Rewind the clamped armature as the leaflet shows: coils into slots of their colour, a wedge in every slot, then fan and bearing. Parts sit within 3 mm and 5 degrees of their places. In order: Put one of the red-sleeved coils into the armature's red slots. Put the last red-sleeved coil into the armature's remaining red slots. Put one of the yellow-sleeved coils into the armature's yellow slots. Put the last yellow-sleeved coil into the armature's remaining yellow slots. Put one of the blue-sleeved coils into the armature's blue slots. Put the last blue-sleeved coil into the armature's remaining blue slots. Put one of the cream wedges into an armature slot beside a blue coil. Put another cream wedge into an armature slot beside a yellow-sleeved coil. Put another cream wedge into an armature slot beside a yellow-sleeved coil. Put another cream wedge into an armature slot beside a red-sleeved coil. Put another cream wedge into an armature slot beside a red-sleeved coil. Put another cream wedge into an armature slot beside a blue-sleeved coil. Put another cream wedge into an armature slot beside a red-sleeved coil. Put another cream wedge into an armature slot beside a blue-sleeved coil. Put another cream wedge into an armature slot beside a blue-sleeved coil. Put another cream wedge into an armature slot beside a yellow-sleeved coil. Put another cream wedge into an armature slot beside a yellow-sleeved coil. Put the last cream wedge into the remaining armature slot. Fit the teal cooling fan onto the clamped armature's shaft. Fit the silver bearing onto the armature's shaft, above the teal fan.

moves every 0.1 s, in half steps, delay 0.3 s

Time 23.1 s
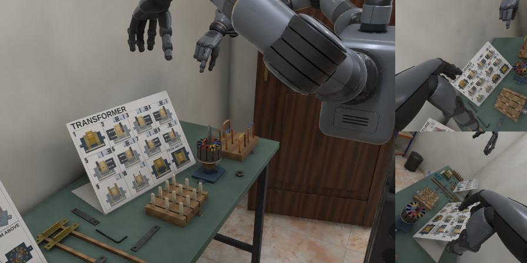C526 R509594572483598491453484413050t517501624i528591625m506544575r487540566e610530596 L476552462500600500556500417096t517513622i529394623m506393625r482393621e540535375

R523518520508504485500e500498500
R514510512506502492500
R506504505503500497500
hold
hold
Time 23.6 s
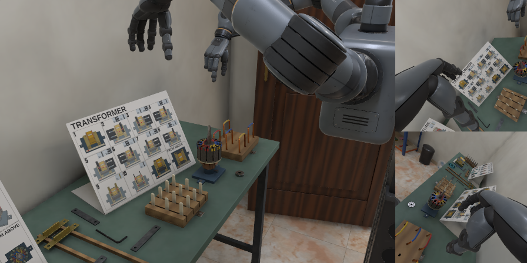C526 R518601579499600499448499415050t517501624i528591625m506544575r487540566e611529596 L476552462500600500556500417096t517513622i529394623m506393625r482393621e540534375

hold
R499516498e497514505
R499536498499502498500e492526509
R498566501
R496590499497502499500
R497604497497504497500
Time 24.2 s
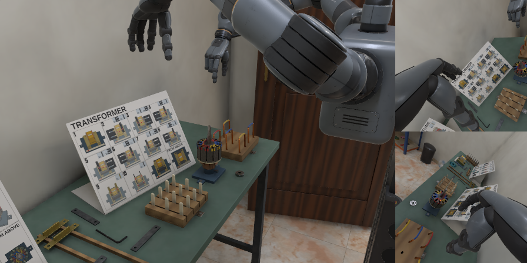C526 R518602579500600500448500414050t517501624i528591625m506544575r487540566e611530597 L476552462500600500556500417096t517513622i529394623m506393625r482393621e540534375

R497610497497504497500
R497608499499504498500
R497606499499504498500
R497602499499504498500
R497596499
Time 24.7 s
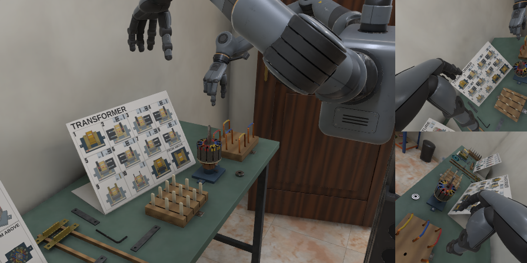C526 R517630578504600497445500416050t517501624i528591625m506544575r487540566e603544599 L476552462500600500556500417096t517513622i529394623m506393625r482393621e540534375

R499580498500502500500
R502562499e484534495
R500540500
R500524500501500502500
R502512499
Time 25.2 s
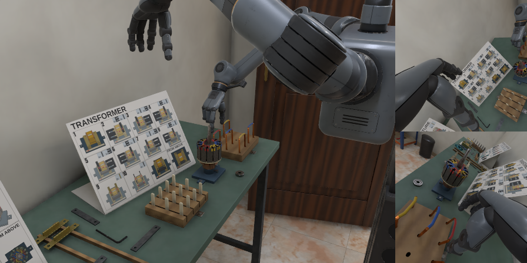C526 R516654578505600497443500418050t517501624i528591625m506544575r487540566e597557599 L476552462500600500556500417096t517513622i529394623m506393625r482393621e540534375

hold
hold
hold
R500496500t500503500i500498500
R498494501t500508500i499493500
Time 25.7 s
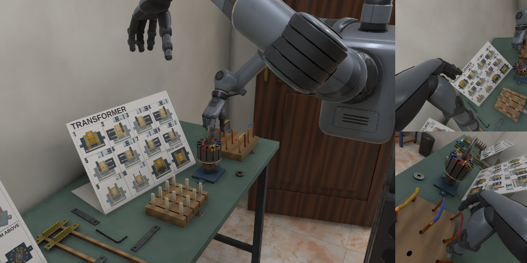C526 R517660578505600496443500418050t517501624i528591625m506544575r487540566e595560598 L476552462500600500556500417096t517513622i529394623m506393625r482393621e540534375

Rt500511500i499489500
Rt500504500i500497500m500500499
Rt500506500i500495500m500500497r500500497
hold
Ri500494500m500500497r500500497
Rt501506500m500500497r500500497
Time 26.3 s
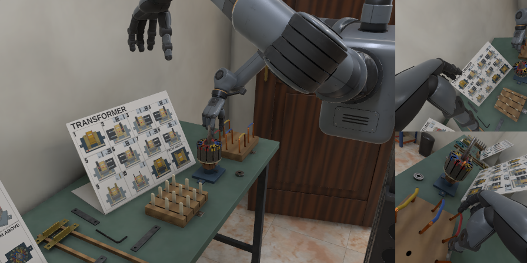C526 R516660578505600496443500418040t517508624i527585625m506544575r487540566e595560598 L476552462500600500556500417096t517513622i529394623m506393625r482393621e540534375

R500498500m500500497r500500497
R500488500m500500497r500500497
R500472500m500500497r500501497
R498448501
R496424501m500500497
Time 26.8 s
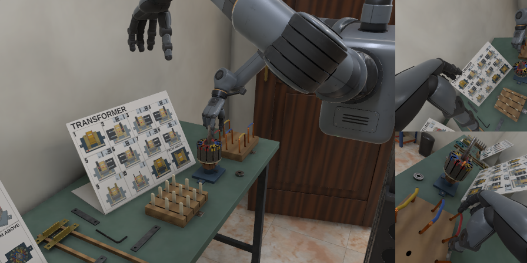C526 R516660578505600496443500418039t517509624i527585625m506544570r487540561e595560598 L476552462500600500556500417096t517513622i529394623m506393625r482393621e540534375

R494400502
R496386499500498500500
R494380494500484500500
R495390485499468498500
R494408473499450498500
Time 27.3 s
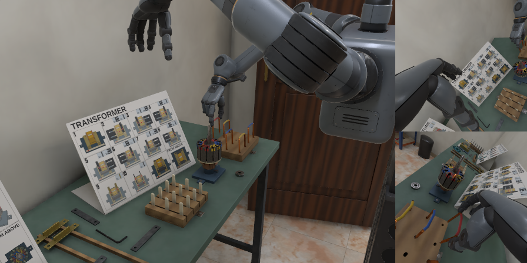C526 R515643579504600497443500418039t517509624i527585625m506544565r487541559e599550599 L476552462500600500556500417096t517513622i529394623m506393625r482393621e540534375

R493430464500436500500e454478474
R493452458500428500500
R495464456500424500500
R498476454500422500500
R498484454500422500500
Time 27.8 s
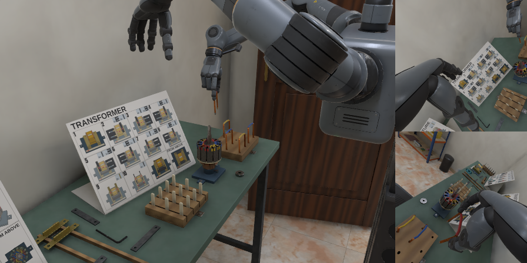C526 R514616574504600499475500403039t517509624i527585625m506544565r487541558e596538595 L476552462500600500556500417096t517513622i529394623m506393625r482393621e540534375

R498490454500424500500
R498492454500424500500e443498453
R498496454499422498500e449496449
R499498456499422498500e451500450
R501500456498424501500e458494452
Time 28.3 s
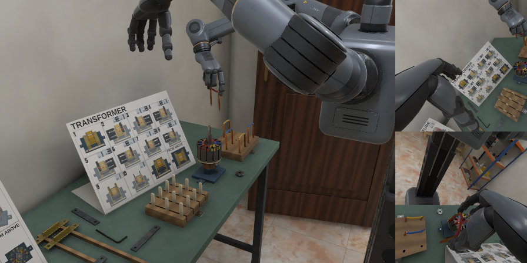C526 R514609562502600502546500411039t517509624i527585625m506544565r487541558e580539586 L476552462500600500556500417096t517513622i529394623m506393625r482393621e540534375

R501502456498424501500
R501500456500424500500
R501498456500424500500
R498498454498424501500
R498500454500424500500
